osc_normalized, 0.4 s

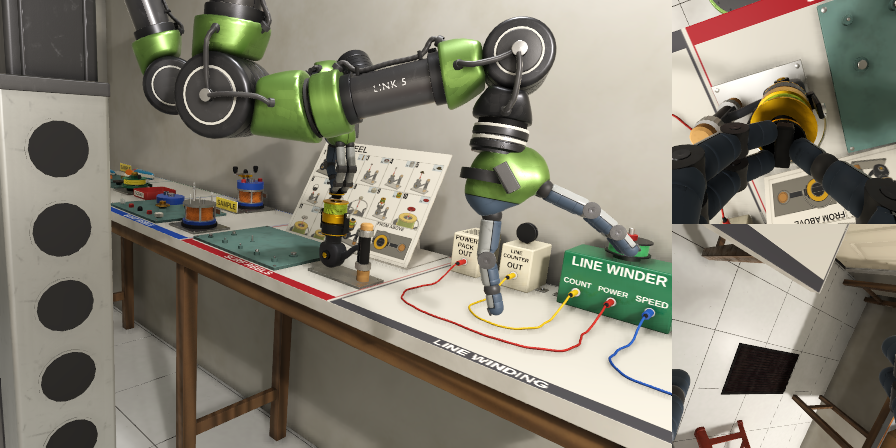R 235 -555 185, 19 -55 -82, 46 -68 56, 126, tips 0 -75 146, 12 74 147, -12 74 147. L 480 8 186, 0 -3 -100, 38 92 -3, 8, tips 0 12 144, 12 -13 146, -12 -13 146. Base. Camera -327 -747 338, 72 67 -21, 69 -72 7

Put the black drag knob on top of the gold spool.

[0.000, 0.000, 0.000, 0.000, 0.000, 0.000, -1.00, 0.000, 0.000, 0.000, 0.000, 0.000, 0.000, 0.000, 0.000, 0.000, -0.007, -0.002, -0.055, 0.000, 0.000, 0.000, 1.00, 0.000, 0.000, 0.000, 0.000, 0.000, 0.000, 0.000, 0.000, 0.000, 0.000, 0.000, 0.000]
